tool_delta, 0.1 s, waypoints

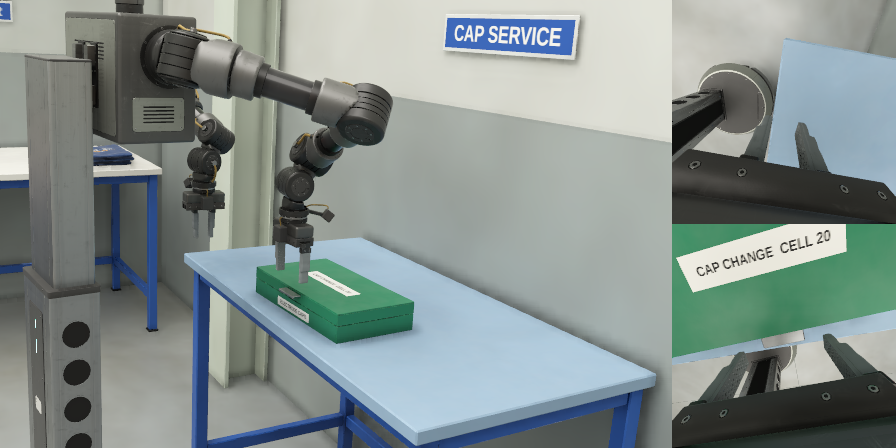R -75 546 1802, 0 100 0, 54 0 -84, 100. L -349 573 2219, 0 100 0, 90 0 43, 32. Base. Camera 659, 1 23 97, 100 -5 0

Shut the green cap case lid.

R542516446500499499500 L500500500500500500500 B500500500
